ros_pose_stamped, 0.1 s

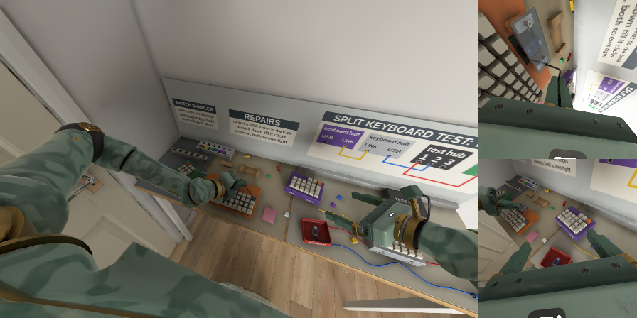R 422 -178 174, 51 64 -58, 78 -62 0, 110. L 453 140 76, 72 -47 -51, 38 -35 86, 2. Base. Head 21 47. Camera 117 28 598, 64 24 -73, 36 -93 0
right_pose: {position: {x: 0.4225, y: -0.1777, z: 0.1737}, orientation: {x: -0.799, y: -0.386, z: -0.415, w: 0.200}}
right_gripper: {position: 0.1095}
left_pose: {position: {x: 0.4530, y: 0.1399, z: 0.0762}, orientation: {x: 0.781, y: 0.382, z: 0.254, w: 0.424}}
left_gripper: {position: 0.0020}
base: {forward: 0.0000, left: 0.0000, turn_left: 0.000}
head: {pan: 0.363, tilt: 0.821}

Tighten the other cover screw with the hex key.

right_pose: {position: {x: 0.4227, y: -0.1777, z: 0.1737}, orientation: {x: -0.799, y: -0.386, z: -0.414, w: 0.200}}
left_pose: {position: {x: 0.4518, y: 0.1427, z: 0.0739}, orientation: {x: 0.797, y: 0.357, z: 0.241, w: 0.424}}
left_gripper: {position: 0.0004}
head: {pan: 0.362, tilt: 0.821}
